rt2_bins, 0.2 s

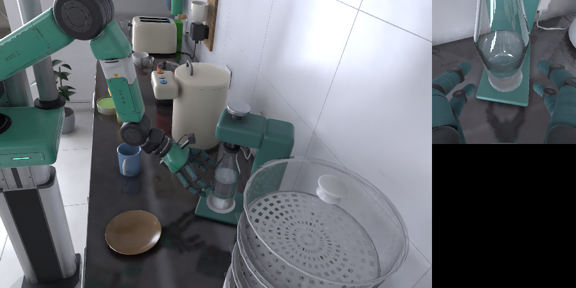R 242 594 995, 24 78 -58, 96 -29 0, 92, tips 18 -54 147, 18 54 147, -18 54 147, -18 -54 147. Camera 901 359 1622, -76 29 -58, 27 96 12

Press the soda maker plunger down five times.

0 121 104 153 128 128 128 112 128 133 128 128 122 128 128 123 128 128 134 128
